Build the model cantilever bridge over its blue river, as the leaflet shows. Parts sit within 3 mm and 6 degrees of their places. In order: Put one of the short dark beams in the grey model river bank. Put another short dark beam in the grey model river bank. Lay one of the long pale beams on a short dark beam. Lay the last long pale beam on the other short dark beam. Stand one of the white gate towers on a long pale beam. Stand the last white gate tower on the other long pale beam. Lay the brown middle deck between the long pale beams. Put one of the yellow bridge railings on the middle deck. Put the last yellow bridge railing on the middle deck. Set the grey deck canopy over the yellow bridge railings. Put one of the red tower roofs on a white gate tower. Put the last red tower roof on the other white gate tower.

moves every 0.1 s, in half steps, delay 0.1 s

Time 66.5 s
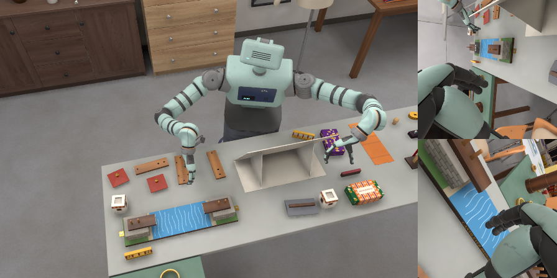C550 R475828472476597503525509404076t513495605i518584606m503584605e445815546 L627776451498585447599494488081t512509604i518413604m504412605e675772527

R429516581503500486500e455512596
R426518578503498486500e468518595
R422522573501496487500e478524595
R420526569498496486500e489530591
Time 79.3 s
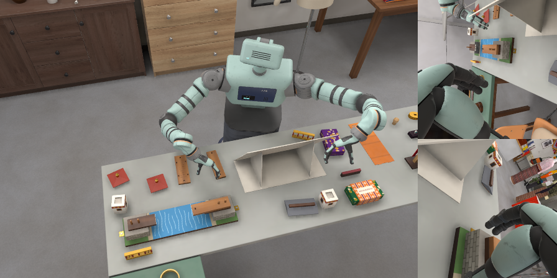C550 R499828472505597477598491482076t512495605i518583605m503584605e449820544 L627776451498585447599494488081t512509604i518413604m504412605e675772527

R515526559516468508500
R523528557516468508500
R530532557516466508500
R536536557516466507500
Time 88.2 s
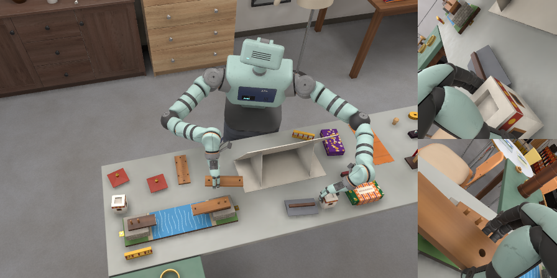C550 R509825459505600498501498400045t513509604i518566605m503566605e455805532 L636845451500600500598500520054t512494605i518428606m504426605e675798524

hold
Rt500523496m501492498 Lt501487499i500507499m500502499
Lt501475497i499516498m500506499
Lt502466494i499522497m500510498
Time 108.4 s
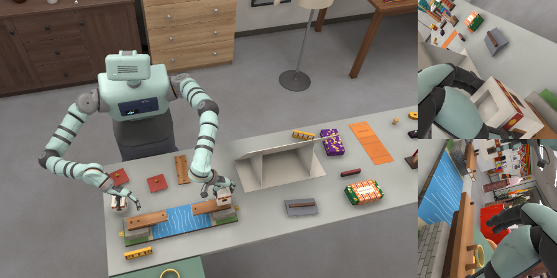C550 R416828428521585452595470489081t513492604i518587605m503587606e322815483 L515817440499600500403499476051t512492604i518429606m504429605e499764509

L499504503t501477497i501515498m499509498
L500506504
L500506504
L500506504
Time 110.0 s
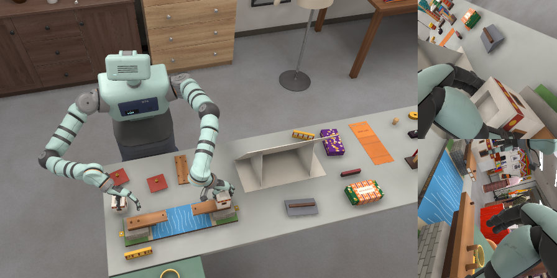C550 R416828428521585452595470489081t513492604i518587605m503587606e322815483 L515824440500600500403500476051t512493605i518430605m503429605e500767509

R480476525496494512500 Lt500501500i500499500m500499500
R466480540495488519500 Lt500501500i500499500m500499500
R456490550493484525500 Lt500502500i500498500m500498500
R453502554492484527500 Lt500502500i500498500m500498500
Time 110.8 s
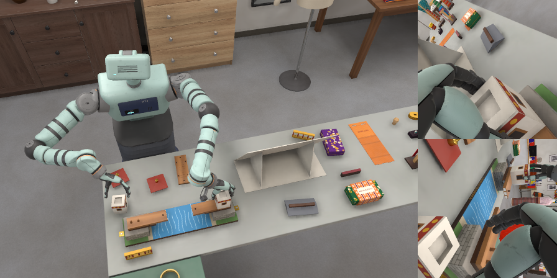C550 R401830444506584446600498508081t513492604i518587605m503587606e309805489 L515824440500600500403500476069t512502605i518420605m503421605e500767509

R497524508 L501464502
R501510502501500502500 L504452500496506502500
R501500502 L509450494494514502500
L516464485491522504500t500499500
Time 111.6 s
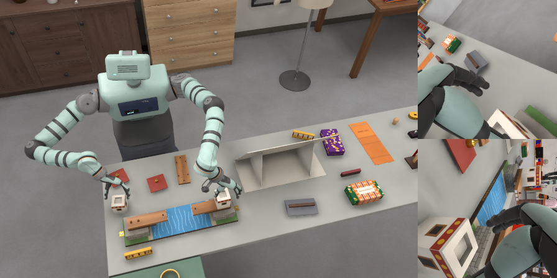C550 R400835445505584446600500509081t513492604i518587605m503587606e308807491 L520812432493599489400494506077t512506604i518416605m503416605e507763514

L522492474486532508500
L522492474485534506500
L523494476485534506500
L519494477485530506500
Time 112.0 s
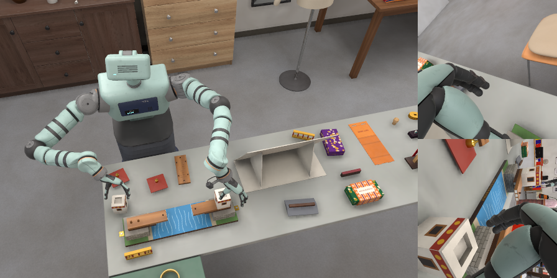C550 R400835445505584446600500509081t513492604i518587605m503587606e308807491 L525811425484597482406490532077t512506604i518416605m503416605e513766517

L518494480487526505500
L513496484491522504500
L509496490493516503500
L505496496494508502500
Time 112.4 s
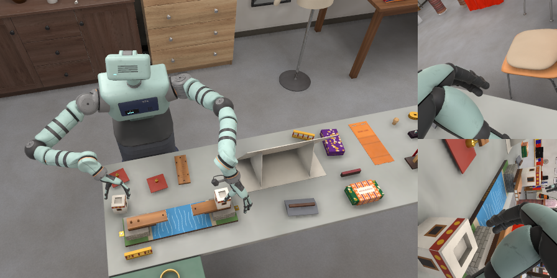C550 R400835445505584446600500509081t513492604i518587605m503587606e308807491 L527811421478595479412490547077t512506604i518416605m503416605e516768518

hold
hold
L500498504
R499500503
R499512503
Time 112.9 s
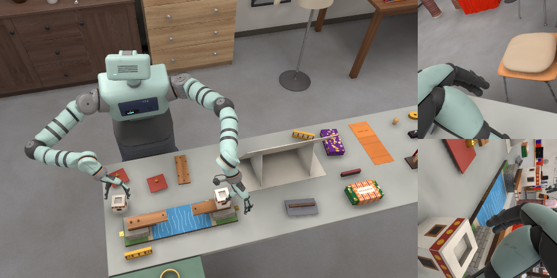C550 R400835445505584446600500509081t513492604i518587605m503587606e308807491 L528811421477595477413491549077t512506604i518416605m503416605e516769518

R499524503
R499524503
R499522503
R501524502
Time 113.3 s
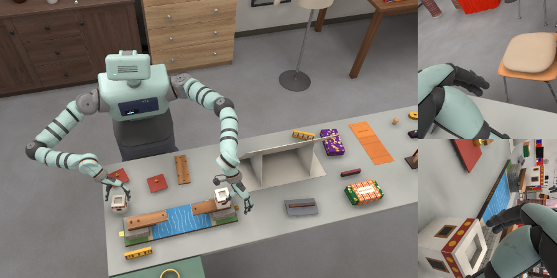C550 R400839445505584446600500509081t513492604i518587605m503587606e307810492 L528811421477595477413490549077t512506604i518416605m503416605e517769518

R501526502
R499518503
R499508503
hold
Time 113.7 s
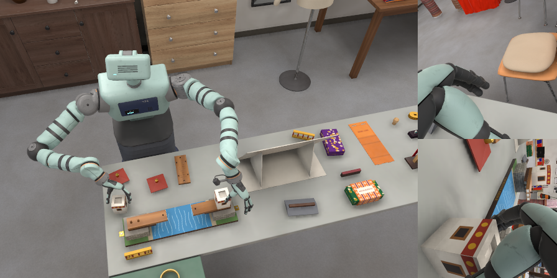C550 R400845445505584446600500509081t513492604i518587605m503587606e307813493 L528811421477595477413490549077t512506604i518416605m503416605e516769518

hold
R501498502
hold
hold
hold
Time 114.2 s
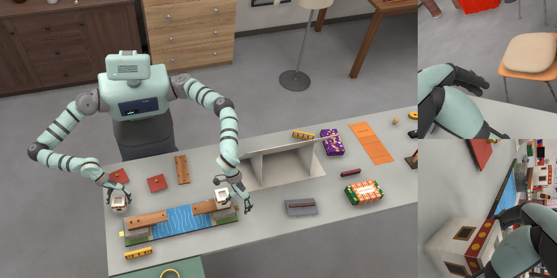C550 R400846445505584446600500509081t513492604i518587605m503587606e308814493 L528811421477595477413490549077t512506604i518416605m503416605e516769518

Rt500509501i500492501m500495500
Rt500514501i500487501m500490500
Rt500514500i500487500m500489499
Rt500511500i500490500m500489500
Rt500505500i500497500m500489500
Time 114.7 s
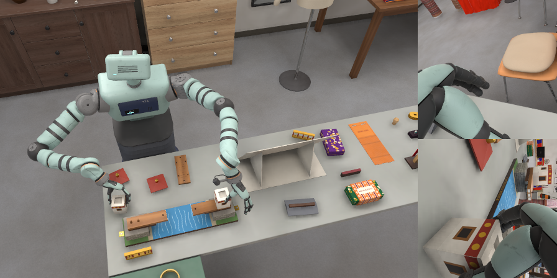C550 R400846445505584446600500509058t513505605i518574606m503578605e308814493 L528811421477595477413491549077t512506604i518416605m503416605e516769518

Ri500501500m500495500
Ri499500500m500501500
Rt500515499i499493500m500498500
Rt501526496i499484499m500493499
Rt502534492i500478497m500488498
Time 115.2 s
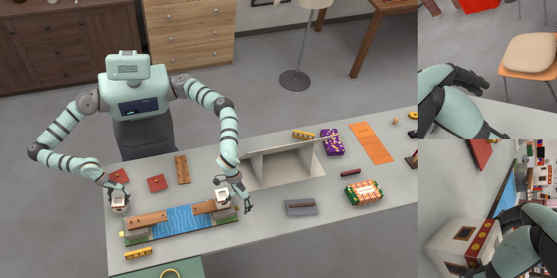C550 R400846445505584446600500509053t513507605i518573606m503573605e308814493 L528811421477595477413491549077t512506604i518416605m503416605e516769518

Rt502532492
Ri500478497m500487498
hold
Rt502530493i499479497m500488498
Rt502528494i499481498m500489498
Rt502524495i499483498m500490498
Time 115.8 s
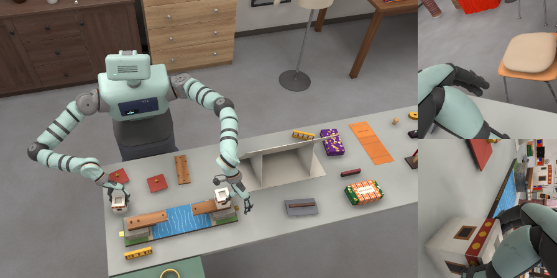C550 R400846445505584446600500509050t513510605i517572606m503573605e308814493 L528811421477595477413490549077t512506604i518416605m503416605e516769518

Rt501522496i500485499m501491499
Rt501520497i500487499m501492499
Rt501519497
Rm500493499
Rt501521497i499486499m500492499
Rt502525495i499484498m500491498
Rt502528494i499482498m500490498
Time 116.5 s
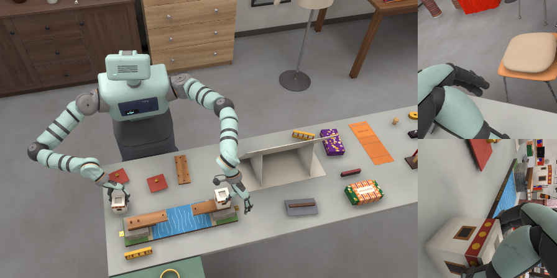C550 R400846445505584446600500509051t513509605i517572605m504573605e308814493 L528811421477595477413491549077t512506604i518416605m503416605e516769518

Rt502529493i500481497m500489498
Rt502529494i500481498
R499488503t502528494 Lt500494500i499506500m500505500
R499474503 Lt500489500i499512500m500511500
R503452501t502525495i499484498m500491499 Lt500488500i500512500m500512500
R506430498t501524496 Lt500489500i500511500m500512500
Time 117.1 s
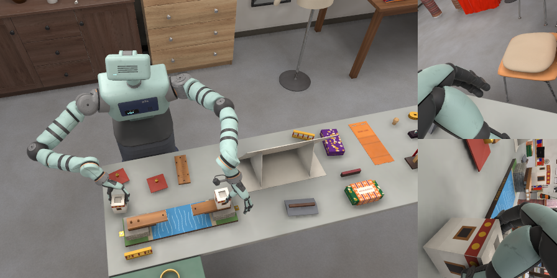C550 R400842445505584446600500509050t513509605i518572605m503572605e308810492 L528811421477595477413491549062t513498605i517424605m503423605e517769518

R511418489500498500500t501523496i500485499m500492499 Lt500497500i500502500m500501500
R518414480500496500500t501522496i500486499 Lt501487499i500509499m500505499
R527418470500494500500 Lt500497500i500503500m500504500
R535426460500492500500 Lt500492499i500506499
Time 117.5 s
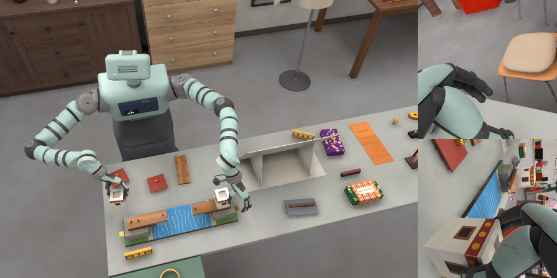C550 R402827442506584446599500511051t513509605i518572605m503572605e310803487 L528811421477595477413491549048t513491605i518431605m503429605e517769518

R542436450499492498500 Lt501482496i500512498m501509499
R546446444497492499500t501524496i500484499 Lt500502500i500499500m500501500
R549458441498490501500 Lm500499500
R551474440498490501500
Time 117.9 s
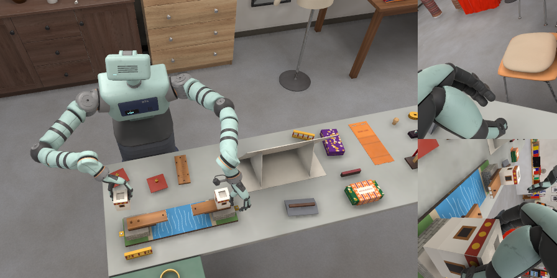C550 R413813430509584447598500518051t513509605i518572606m503572605e327797477 L528811421477595477413491549030t513480603i518439605m504436605e517769518

R545494447497492499500
R535520460497494499500t501526495i499483498m500491499
R521530476497496499500
R505526491
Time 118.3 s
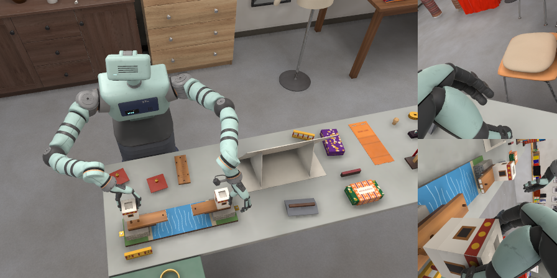C550 R422814419513584447597500524051t513509605i518572606m503572605e338799473 L528811421477595477413490549042t513488604i518434605m503434605e517769518

R498516501
R499506503
R499500503
hold
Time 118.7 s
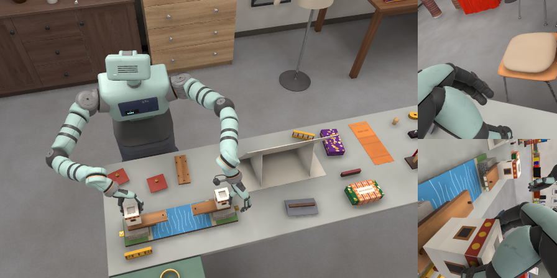C550 R423817418513584447597500524050t513509605i518572606m503572605e338801474 L528811421477595477413491549042t513488604i518434605m503434605e517769518

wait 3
R497496503 L497496503
hold
L497496503
hold
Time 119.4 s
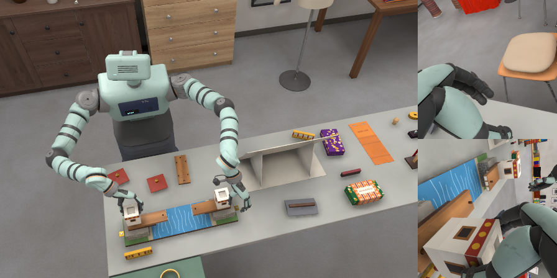C550 R422817418513584447597500524050t513509605i518572606m503572605e338801474 L528811420477595477413490549042t513488604i518434605m503434605e517769518

hold
R499496503
R499500503
R499504503502500499500
R499504503
R499504503
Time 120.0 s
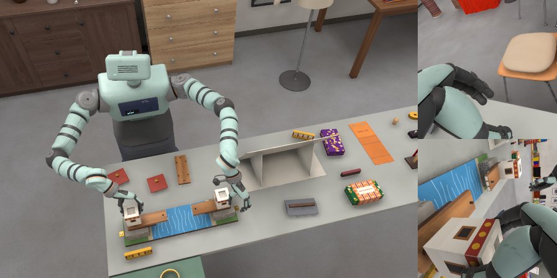C550 R422818418513584447597500524050t513509605i518572606m503572605e338802474 L528811420477595477413490549042t513488604i518434605m503434605e516769518

R499504503
R499506503
R499508503
R499508503
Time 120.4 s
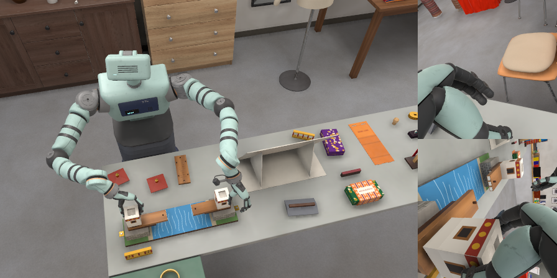C550 R422821418513584447597500524050t513509605i518572606m503572605e338803474 L528811420477595477413490549042t513488604i518434605m503434605e516769518

R499506503
R499506503
R500508504
R500508504
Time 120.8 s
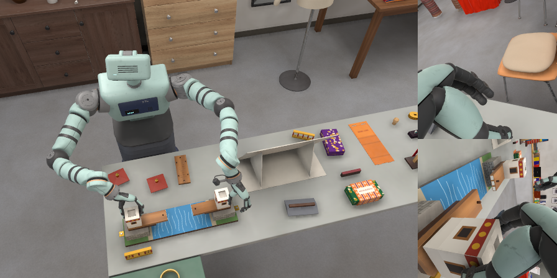C550 R422823418513584447597500524050t513509605i518572606m503572605e337805474 L528811420477595477413490549042t513488604i518434605m503434605e516769518

R499506503
R499502503
hold
hold
Rt501513499i500492500m500495500
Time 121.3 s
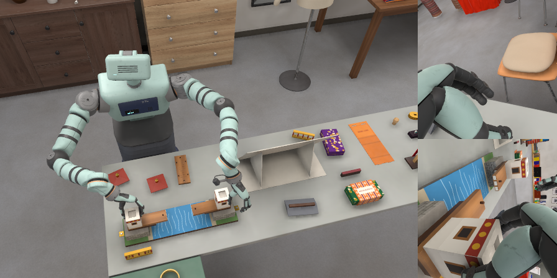C550 R422825418513584447597500524051t513509605i518572606m503573606e337805475 L528811420477595477413490549042t513488604i518434605m503434605e516769518

Rt501500500i500499500m500499500
Rt500499500i500501500m500501500
Rt500499500i500502500m500502500
Rt500499500i500502500m500503500
Rt500498500i500503500m500503500
Rt500490500i500508500m500508500
Rt500486500i500511500m500512500
Rt500487499i500510499m500512500
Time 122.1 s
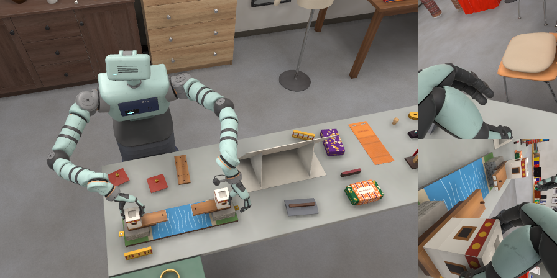C550 R422825418513584447597500524066t513501605i518579606m503579606e337805475 L528811420477595477413490549042t513488604i518434605m503434605e516769518

Ri500506499m500506500
Rm500502499
hold
R499488503
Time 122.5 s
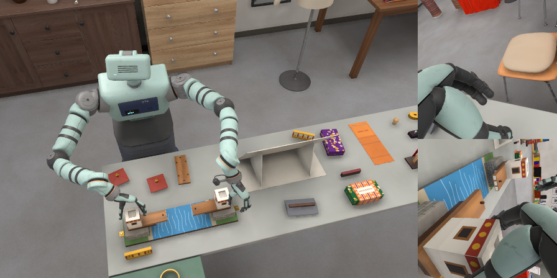C550 R422825418513584447597500524081t513491604i518588605m503588605e337805475 L528811420477595477413490549042t513488604i518434605m503434605e516769518

R499472503
R498452505
R499434509
R506434530504500500500
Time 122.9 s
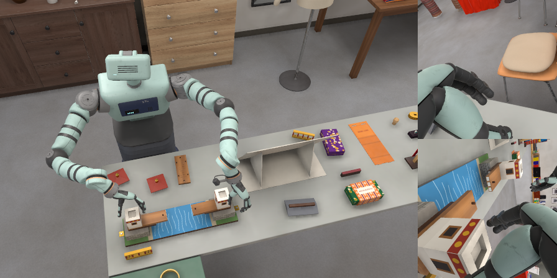C550 R422818418513584447597500524081t513491604i518588605m503588605e337802474 L528811420477595477413490549042t513488604i518434605m503434605e516769518

R514448566510500503500
R521466589514502503500
R525482598516502502500
R530496600517502504500
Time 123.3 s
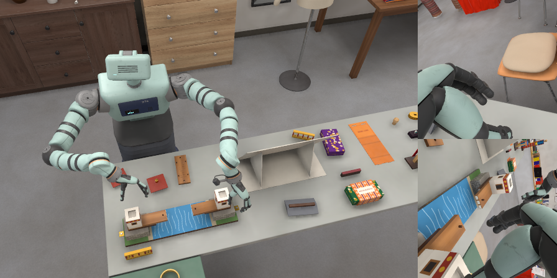C550 R426808436511589455597499523081t513491604i518588605m503588605e336794473 L528811421477595477413490549042t513488604i518434605m503434605e516769518

R534504599517502504500
R537508597519500503500
R540510594519500503500
R544514592519500503500
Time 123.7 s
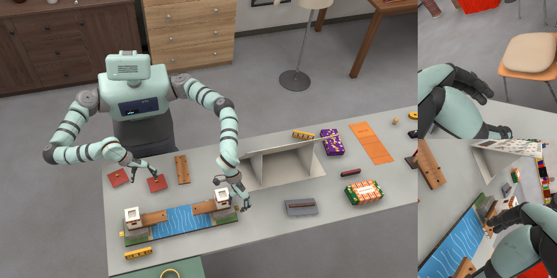C550 R435810457508594466598500522081t513491604i518588605m503588605e340791472 L528811420477595477413490549042t513488604i518434605m503434605e516769518

R545518590519502503500
R551520587519502503500
R554524584519500503500
R558530578519500503500e568520496
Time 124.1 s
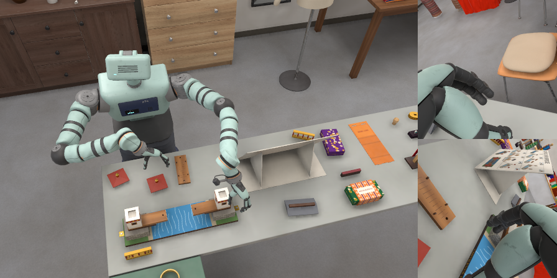C550 R444815474505597478598500520081t513491604i518588605m503588605e348790471 L528811421477595477413490549042t513488604i518434605m503434605e516769518

R559536571519502503500
R559546565517502504500
R558554558516502502500
R555564549515500500500
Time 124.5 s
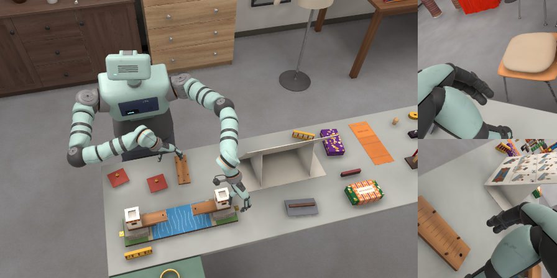C550 R457825490501600491598501519081t513491604i518588605m503588605e363794471 L528811421477595477413490549042t513488604i518434605m503434605e516769518

R546576538513500501500
R532582526509502501500
R519580514
R507564506502500499500
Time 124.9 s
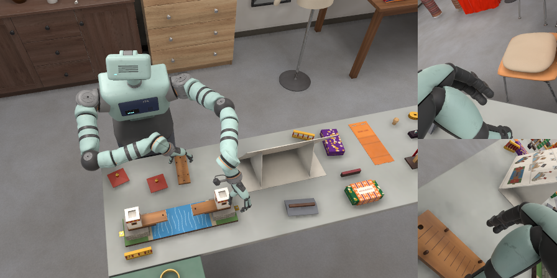C550 R467844497500600500598500518081t513491604i518588605m503588605e374808475 L528811421477595477413490549042t513488604i518434605m503434605e516769518

R499540503
R496518502
hold
R498498501
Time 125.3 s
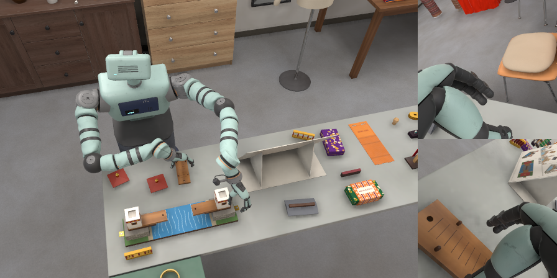C550 R468850497500600500598500518081t513491604i518588605m503588605e374812476 L528811421477595477413490549042t513488604i518434605m503434605e516769518

hold
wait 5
R498508501t500508501i500495501m500494501
R496520502t500514501i500489501m500488501
R496522502t500514500i500488500m500488500
